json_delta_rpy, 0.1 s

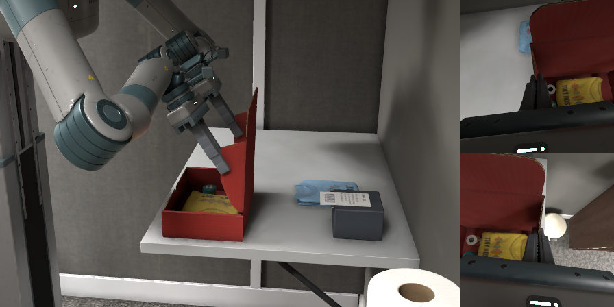R 471 -139 176, 54 -4 -84, -7 -100 0, 2. L 470 125 176, 54 3 -84, 6 -100 0, 2. Base. Camera 646 -1348 634, -12 94 -33, 99 13 0

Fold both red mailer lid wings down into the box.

{"right": {"position": {"x": -1.1, "y": 0.3, "z": -0.7}, "rotation": {"roll": 0.1, "pitch": -1.1, "yaw": -0.1}, "grip": 0.03}, "left": {"position": {"x": -1.3, "y": 0.3, "z": -0.7}, "rotation": {"roll": -0.1, "pitch": -1.2, "yaw": 0.0}, "grip": 0.03}}
